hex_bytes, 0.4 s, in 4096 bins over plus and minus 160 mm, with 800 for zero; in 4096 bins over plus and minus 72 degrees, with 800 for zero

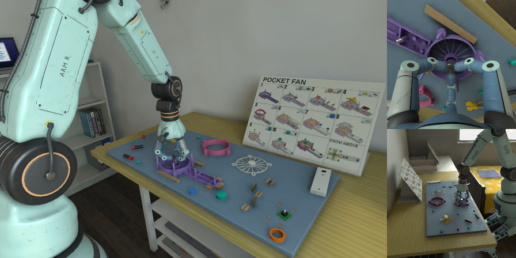R -92 395 728, 0 100 0, -73 0 68, 17, tips 0 -18 132, 13 7 132, -15 8 133. Base. Camera 441, -2 37 93, 100 6 0

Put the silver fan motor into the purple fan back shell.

81D7FD84280A7EF800FB5800800800800800800800800800800800800
